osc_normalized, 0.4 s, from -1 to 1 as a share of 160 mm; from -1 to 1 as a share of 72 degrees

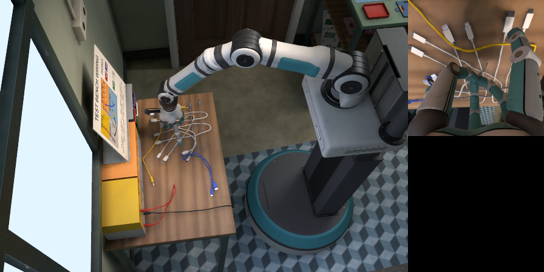R 676 -157 838, -1 0 -100, -84 -55 1, 0, tips 0 -7 133, 89 -29 145, 5 4 134, -6 2 134, -100 -32 140. Base. Camera 628 781 2360, -5 -49 -87, -99 11 0

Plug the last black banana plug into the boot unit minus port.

[0.019, -0.121, -0.226, 0.000, 0.000, 0.000, 0.99, 0.000, 0.000, 0.000, 0.000, 0.000, 0.000, 0.000, 0.000, 0.000, 0.000, 0.000, 0.000, 0.000, 0.000, 0.000, 0.000, 0.000, 0.000]
